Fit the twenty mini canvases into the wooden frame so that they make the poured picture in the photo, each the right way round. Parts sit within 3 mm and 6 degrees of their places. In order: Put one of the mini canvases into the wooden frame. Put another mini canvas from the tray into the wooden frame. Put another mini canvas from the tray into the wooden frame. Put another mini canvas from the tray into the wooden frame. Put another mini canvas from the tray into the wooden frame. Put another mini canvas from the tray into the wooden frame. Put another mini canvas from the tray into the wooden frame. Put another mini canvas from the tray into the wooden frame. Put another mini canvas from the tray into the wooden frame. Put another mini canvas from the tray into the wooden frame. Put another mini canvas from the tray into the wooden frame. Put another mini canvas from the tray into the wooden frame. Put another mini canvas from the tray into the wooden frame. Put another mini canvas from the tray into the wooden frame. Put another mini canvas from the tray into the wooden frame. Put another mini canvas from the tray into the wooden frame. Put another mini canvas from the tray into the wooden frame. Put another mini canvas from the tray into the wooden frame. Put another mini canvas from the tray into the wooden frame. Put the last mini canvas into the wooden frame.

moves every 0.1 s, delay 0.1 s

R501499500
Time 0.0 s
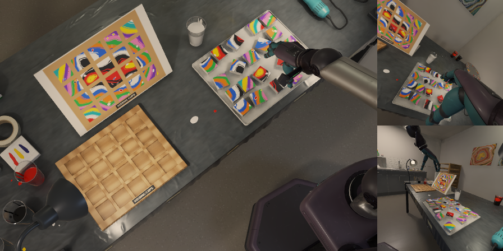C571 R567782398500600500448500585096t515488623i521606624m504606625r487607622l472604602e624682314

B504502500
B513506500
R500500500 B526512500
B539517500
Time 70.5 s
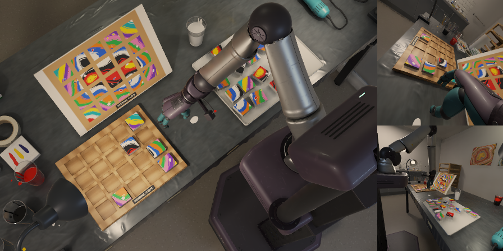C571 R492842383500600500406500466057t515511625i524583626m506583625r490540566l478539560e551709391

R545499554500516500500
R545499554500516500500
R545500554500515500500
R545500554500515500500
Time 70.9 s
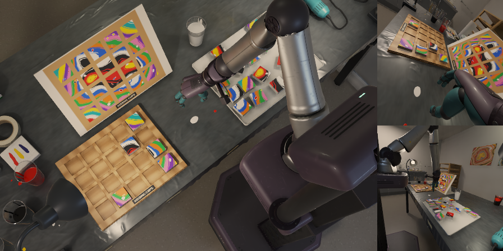C571 R506842401500600500401500484057t515511625i524583626m506583625r490540566l478539560e560707395

R545500554500516500500
R545500554500516500500
R545499554500516500500e521504510
R545499554500516499500e520505510
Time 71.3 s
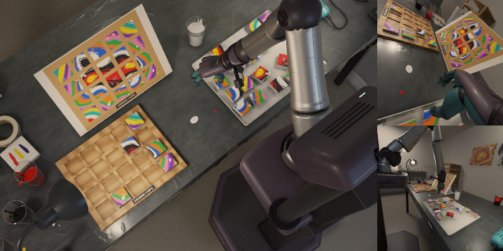C571 R521842419500600500400500502057t515511625i524583626m506583625r490540566l478539560e567708398

R545499554500516499500
R545500554501516499500
R544500554501515500500
R544500553501515500500
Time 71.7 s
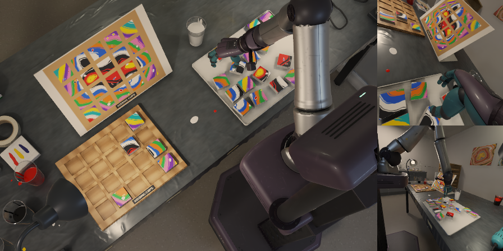C571 R535842438500600500402501520057t515511625i524583626m506583625r490540566l478539560e573710402

R544499553500515500500
R545499554500516500500
R544499554500516500500
R544500554501516500500e513517515
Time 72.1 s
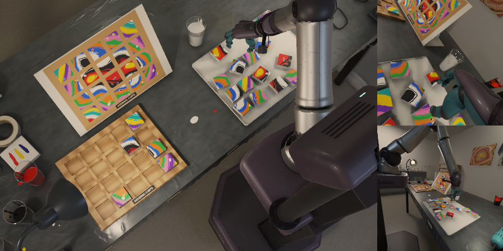C571 R551842459500600499408500539057t515511625i524583626m506583625r490540566l479539560e576715406

R544501553501516500500e513519515
R543501551501516500500e513520515
R540502548501516500500e510521514
R535503542500516500500e508520513
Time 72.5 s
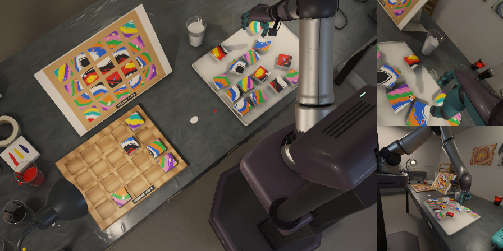C571 R563842475500600499415500553057t515511625i524583626m506583625r490540566l478539560e580721411

R530504537500516500500
R525505530501516500500
R520506524501516499500
R514506517501514499500
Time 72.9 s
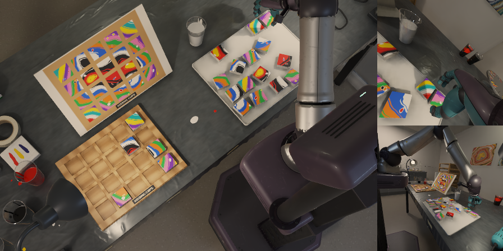C571 R573844487500600499427500568057t515511625i524583626m506583625r490540566l478539560e582727414

R509506511501511500500
R505505505501508500500
hold
hold
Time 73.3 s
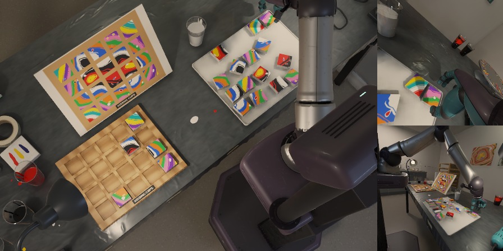C571 R576846491500600500436500577057t515511625i524583626m506583625r490540566l478539560e582729415

hold
hold
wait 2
R498499499
hold
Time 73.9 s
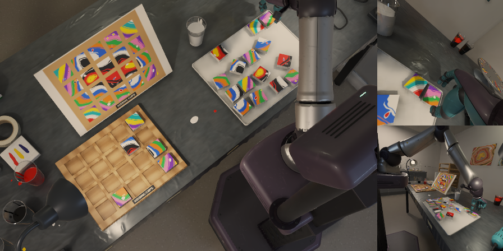C571 R576846491500600500437500577057t515511625i524583626m506583625r490540566l478539560e582729415

hold
hold
hold
R500505499
R500511499
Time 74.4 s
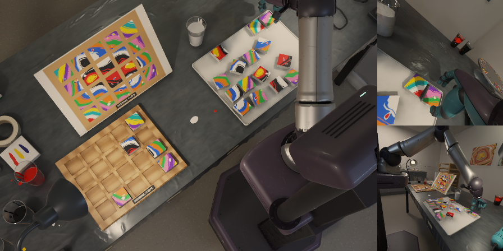C571 R576847491500600500437500577057t515511625i524583626m506583625r490540566l478539560e581729415

R500516499
R500516499
R500513499
R501510499
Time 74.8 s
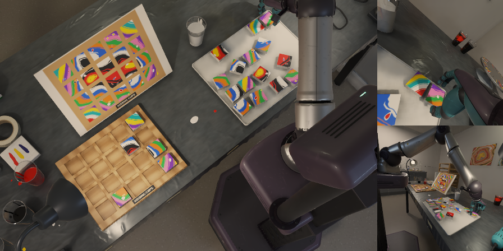C571 R576852491500600500436500577057t515511625i524583626m506583625r490540566l479539560e582732417

R501506499500500500500
R500504499
R500502499
hold
